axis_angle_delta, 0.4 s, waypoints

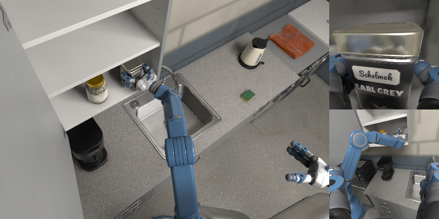R 263 -108 1718, 32 94 -12, 90 -35 -28, 115, tips 0 -72 116, 15 70 117, -15 70 117. L 629 504 1577, 51 86 0, 86 -51 0, 73, tips 0 48 116, 15 -47 117, -15 -47 117. Camera -74 383 2486, 51 -4 -86, 13 -98 12

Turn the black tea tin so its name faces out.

right position: 0.1 0.0 0.0
left position: -0.4 -0.7 -0.1; rotation: -0.08 0.93 -0.37 0.1; gripper: 9.2; thumb: 0.0 1.2 0.0; index: 0.0 -1.2 0.0; middle: 0.0 -1.2 0.0
